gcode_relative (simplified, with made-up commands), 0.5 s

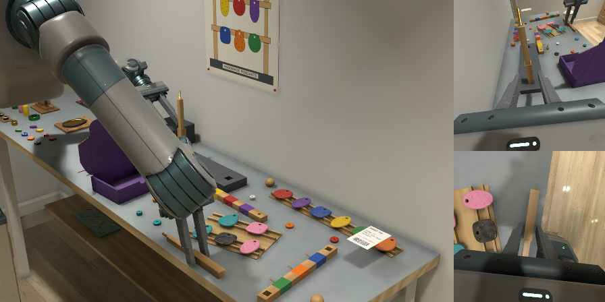R 313 -356 17, 3 -26 -97, -99 -11 0, 32. L 564 231 126, 10 -86 -50, -99 -12 0, 42. Base. Camera -296 -1435 826, 50 77 -40, 83 -55 -2

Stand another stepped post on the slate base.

T1 G91 G1 X0.9 Y0.0 Z10.4 A0.0 B0.0 C0.0 S11.0
